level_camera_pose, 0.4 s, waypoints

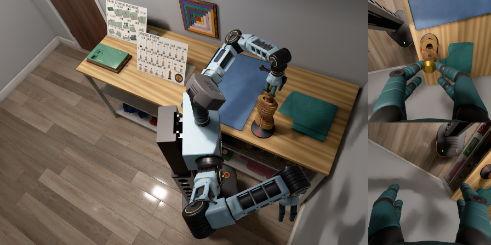R 195 1013 247, 0 100 0, 1 0 100, 112, tips 19 -66 131, 19 66 131, -19 66 131, -19 -66 131. L 262 1096 795, 0 100 0, 68 0 73, 13, tips 18 13 131, 19 -15 133, -19 -25 131, -19 25 131. Base. Camera 1504, -14 85 51, 99 16 0
R549753312500600500501500600112t500500500i500500500m500500500r500500500 L566774449500600500568500573013t500500500i500500500m500500500r500500500 B500500500

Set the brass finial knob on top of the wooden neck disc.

L566778449496600498568504573001t500490496i500514495
